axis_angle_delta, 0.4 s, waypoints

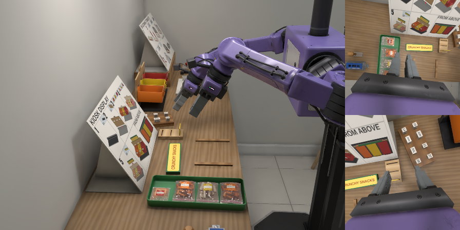R 561 -85 130, 55 1 -83, 2 -100 0, 65. L 470 288 274, 50 -5 -87, -9 -100 0, 18. Base. Camera 430 1259 725, 10 -90 -43, -99 -10 -3

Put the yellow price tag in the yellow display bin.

right position: -1.1 5.0 -3.2; rotation: -0.26 0.96 0.00 0.5
left position: 0.0 0.0 0.0; rotation: -0.91 -0.10 -0.41 0.1
